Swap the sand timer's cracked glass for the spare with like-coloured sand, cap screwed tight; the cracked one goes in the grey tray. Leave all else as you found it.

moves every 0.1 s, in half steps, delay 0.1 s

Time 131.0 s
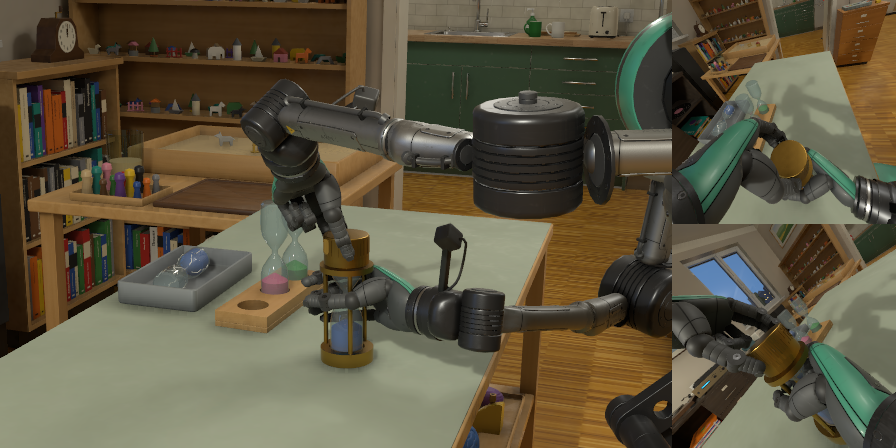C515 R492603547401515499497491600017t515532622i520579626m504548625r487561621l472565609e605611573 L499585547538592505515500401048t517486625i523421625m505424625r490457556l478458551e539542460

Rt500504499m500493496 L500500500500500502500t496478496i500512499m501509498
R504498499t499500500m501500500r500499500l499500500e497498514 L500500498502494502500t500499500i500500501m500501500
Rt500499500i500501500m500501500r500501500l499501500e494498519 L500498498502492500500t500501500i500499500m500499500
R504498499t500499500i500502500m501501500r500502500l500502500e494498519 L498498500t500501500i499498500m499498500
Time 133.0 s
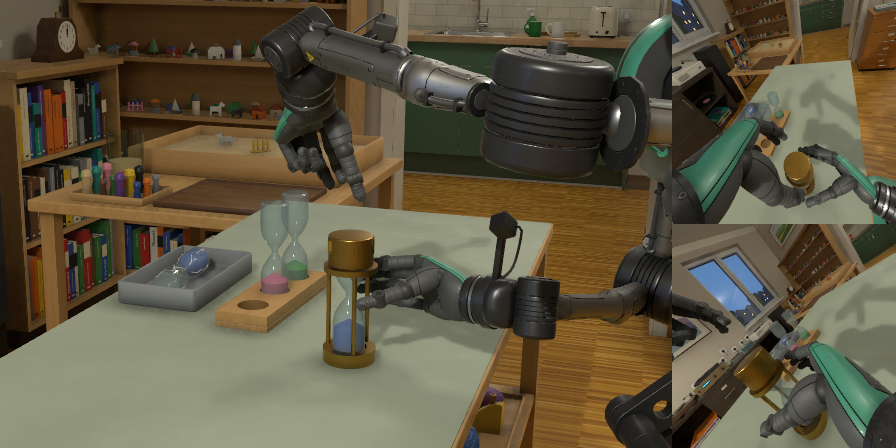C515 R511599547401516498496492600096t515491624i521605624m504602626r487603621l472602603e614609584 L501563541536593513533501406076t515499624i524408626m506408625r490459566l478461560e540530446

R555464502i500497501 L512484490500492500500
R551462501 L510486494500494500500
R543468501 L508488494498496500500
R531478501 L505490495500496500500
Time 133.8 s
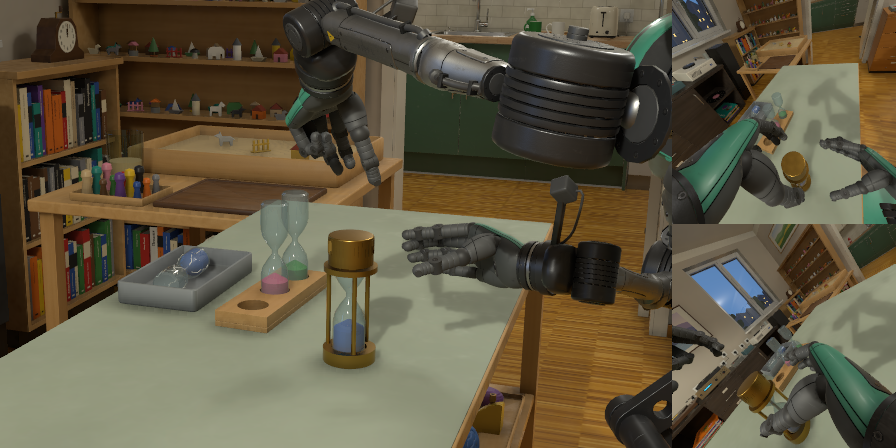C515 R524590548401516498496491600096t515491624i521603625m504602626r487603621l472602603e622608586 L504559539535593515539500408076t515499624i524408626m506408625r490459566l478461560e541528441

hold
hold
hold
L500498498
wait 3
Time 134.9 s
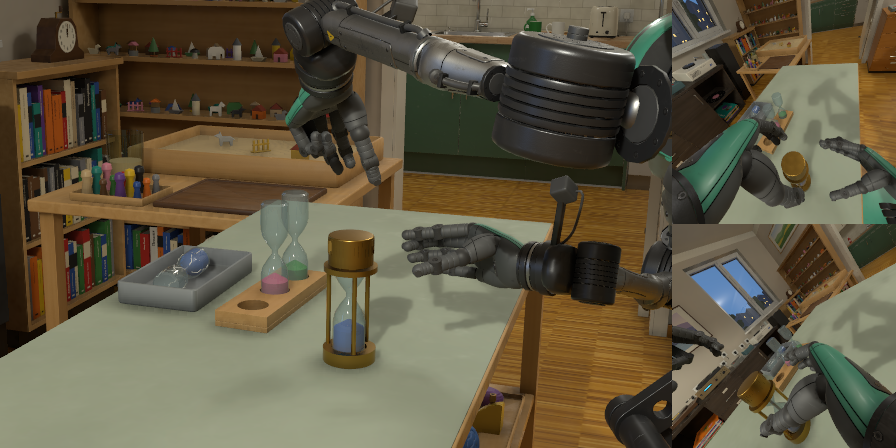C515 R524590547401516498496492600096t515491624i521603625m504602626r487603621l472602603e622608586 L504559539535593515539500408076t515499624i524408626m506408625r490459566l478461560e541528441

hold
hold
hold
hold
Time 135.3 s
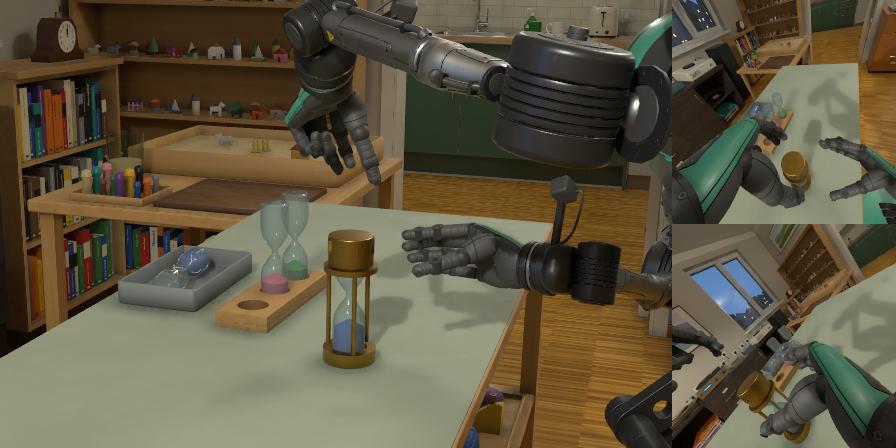C515 R524590547401516498496492600096t515491624i521603625m504602626r487603621l472602603e622608586 L504559539535593515539500408076t515499624i524408626m506408625r490459566l478461560e541528441

done
